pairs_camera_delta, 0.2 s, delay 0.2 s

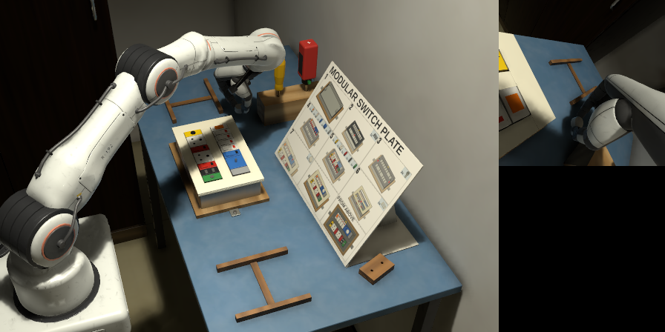R -31 -175 1833, 15 62 77, -71 -48 53, 10, tips 21 43 177, 22 87 178, 10 62 93, -14 59 83, -31 58 76. Base. Camera 1155, -1 -74 -67

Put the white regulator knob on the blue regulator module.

position x=-2 y=-14 z=-53 rotation rx=+0.0 ry=+0.0 rz=+0.0 grip=-10 thumb thumb_x=+2 thumb_y=+7 thumb_z=-1 index index_x=+0 index_y=-6 index_z=-1 middle middle_x=+0 middle_y=+0 middle_z=+0 ring ring_x=+0 ring_y=+0 ring_z=+0 little little_x=+0 little_y=+0 little_z=+0 | base forward=+0 left=+0 turn_left=+0.0
